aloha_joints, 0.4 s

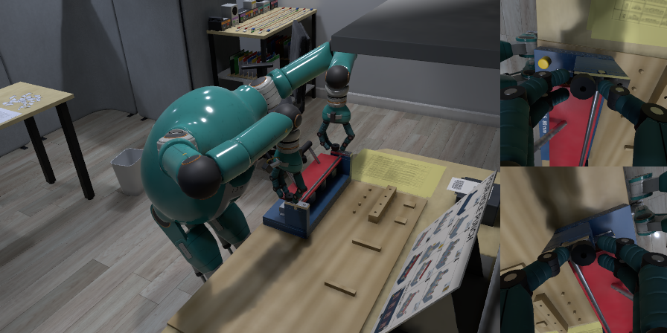R joints 126 69 -71 126 112 -92 -77, 384 -126 143, 0 0 -100, -95 30 0, 31, tips 0 -25 146, 12 23 146, -12 23 147. L joints 134 84 -84 130 -66 88 79, 382 193 141, 0 0 -100, 100 9 0, 31, tips 0 25 146, 12 -23 147, -12 -24 146. Torso joints 372. Base. Camera 886 -1003 852, -50 70 -52, 84 54 -7
[2.337, 1.461, -1.460, 2.265, -1.151, 1.528, 1.383, 0.24, 0.000, 0.025, 0.146, 0.012, -0.023, 0.147, -0.012, -0.024, 0.146, 2.205, 1.211, -1.247, 2.194, 1.959, -1.609, -1.339, 0.24, 0.000, -0.025, 0.146, 0.012, 0.023, 0.146, -0.012, 0.023, 0.147, 0.372, 0.000, 0.000, 0.000]

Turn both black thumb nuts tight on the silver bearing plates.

[2.417, 1.464, -1.563, 2.263, -1.136, 1.489, 2.274, 0.24, 0.000, 0.024, 0.146, 0.012, -0.023, 0.147, -0.012, -0.023, 0.146, 2.124, 1.189, -1.147, 2.194, 1.936, -1.664, -2.219, 0.24, 0.000, -0.025, 0.146, 0.012, 0.023, 0.146, -0.012, 0.023, 0.147, 0.372, 0.000, 0.000, 0.000]
